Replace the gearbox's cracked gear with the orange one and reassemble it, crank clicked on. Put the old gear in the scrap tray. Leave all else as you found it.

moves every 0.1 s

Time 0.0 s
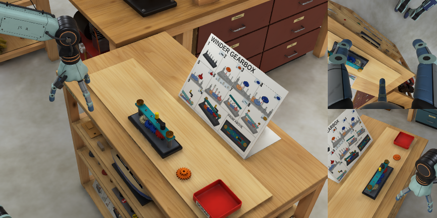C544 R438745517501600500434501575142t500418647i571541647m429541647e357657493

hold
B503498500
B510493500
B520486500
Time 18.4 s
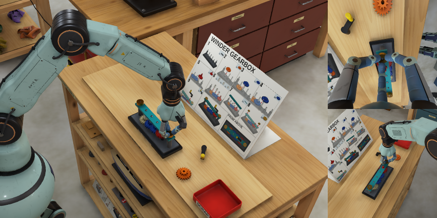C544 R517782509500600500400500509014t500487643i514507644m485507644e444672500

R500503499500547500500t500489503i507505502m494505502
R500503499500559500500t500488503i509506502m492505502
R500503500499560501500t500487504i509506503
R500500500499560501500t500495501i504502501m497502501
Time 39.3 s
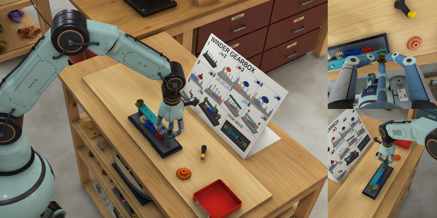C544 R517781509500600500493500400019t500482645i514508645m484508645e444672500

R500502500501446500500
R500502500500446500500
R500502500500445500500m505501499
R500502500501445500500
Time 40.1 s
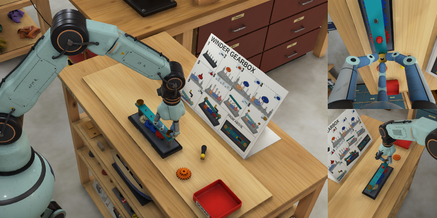C544 R517781509500600500600500491018t500482645i515508645m486508645e443672500

R499502500500445500500
R499502500500445500500
R499503500500444501500t500502500i496497499m504499499
R499503500500445501500
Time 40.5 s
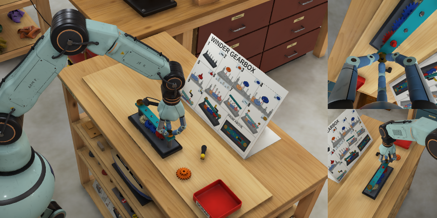C544 R517781509501600500565500576017t500483645i514509645m486507645e443672500

R499502500501445500500
R499503499501445500500
R499503499500445500500t500503499i495496498m506499498
R499503499499444500500i494495497m507498498
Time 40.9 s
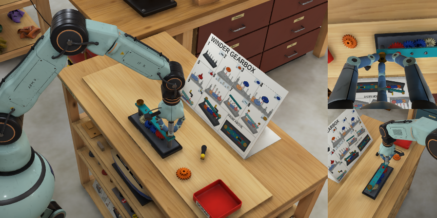C544 R517780509501600501488499599016t500484645i513509645m486506645e443672500

R500503499500445500500t500504498i493494496m508497497
R500503499500445500500t500504498i492494496m509497496
R500503499500445500500m510497496
R500502499500445500500i493494497m509497497
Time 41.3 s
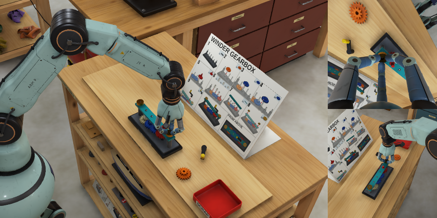C544 R517780509500600500418500558014t500486644i513509645m486506645e443672500

R501501498500449500500t500501500i494495497m508498497
R501501498500468500500
R501502499500488500500t500499501i496496498m506499498
Rt500498501i498497499m504500499
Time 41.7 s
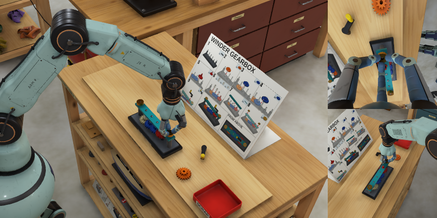C544 R517780509500600501401500512014t500487644i513509645m486506646e443672500

Rt500497501i499498499m503501499
Ri500498499
R501503499500498500500t500495502i502499500m500502500
R500504499500499500500t500493502i506501501m496504501
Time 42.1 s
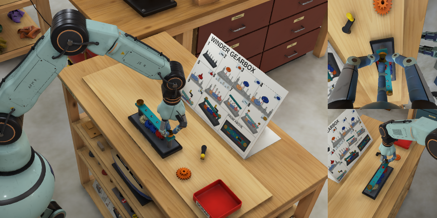C544 R517780509500600501400500509017t500482646i513510645m486507645e443672500

R500504499499520500500t500492501i508503501m493506501
R500504499499543500500t500494501i509503502m492506502
R500503500499554500500m492506502
R499501500500557500500m496502501
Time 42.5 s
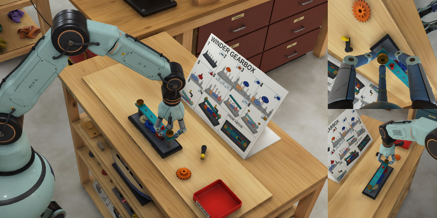C544 R517781509500600500419500558033t500476647i521512647m479512647e444672500

R499500500500556500500i501500500m499500500
R500500500499555501500m501499500
R500500500499556501500
R500500500500556500500
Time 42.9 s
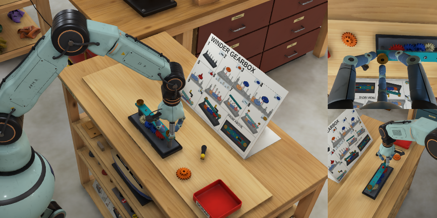C544 R517781509500600500490500599034t500475647i522512647m478513647e444672500

R500500500500556500500
R500500500500555500500t500506500i496498500m505498500
R500500500499555500500
R500500500499552500500i496498500m505497500
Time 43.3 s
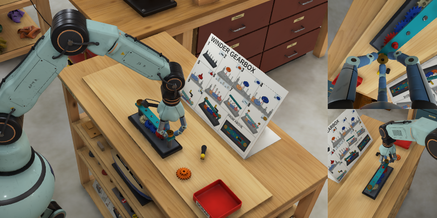C544 R517781509500600500568500573027t500480647i520511647m481511647e443672500

R501500500500536500500t500502499i498499499m502498499
R500500500501512500500t500507497i492496496m508495496
R500500500501482500500t500511495i488493494m512493493
R500500501500457500500t500509496i490494495m510494495
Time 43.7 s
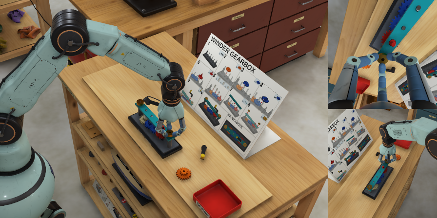C544 R517781509500600501575499566021t500482646i517510646m484508645e444672500

R500500501500446500500t500509496i490493495m511495495
R500500500500444500500t500510495i489492494m512494494
R500500500500444500500t500511495i487491493m514494493
R499500500500445500500t500512495m514493493
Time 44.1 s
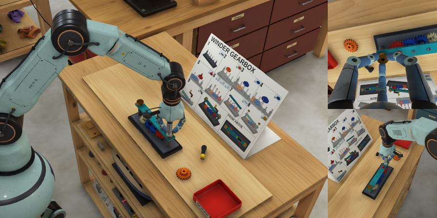C544 R517781509500600500510500599021t500482646i517510646m484509645e444672500

R499500500501445500500
R499500500501444500500i486490493
R499500500500444500500
R500500500500445500500
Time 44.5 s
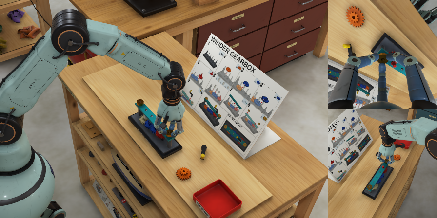C544 R517781509500600500425500567018t500483646i515509645m485508645e444672500

R500499500500444500500t500511495i489491494
R500500499501448500500t500507496i492494495m510495495
R500500499501467500500t500506497i494495496m508497496
R500500499500489499500t500505498i495496497m506497498
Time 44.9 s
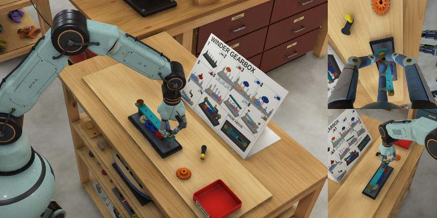C544 R517781509500600500401499512017t500484645i515508645m486508645e444672500

Ri496496497
hold
Rt500504498i497496498m506498498
Ri497497498m505498498
Rt500502499i498498499m503499499
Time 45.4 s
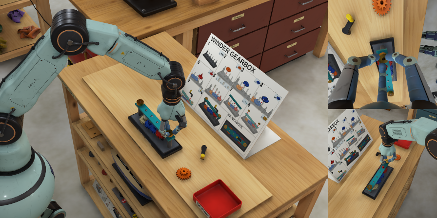C544 R517781509500600500401500512018t500484646i515509645m485509645e443672500

Rt500501500i499499500m501499500
R500499499t500499500i501501500m499500500
Rt500497500i503502500m497501500
R500498499t500495500i505503500m496503500
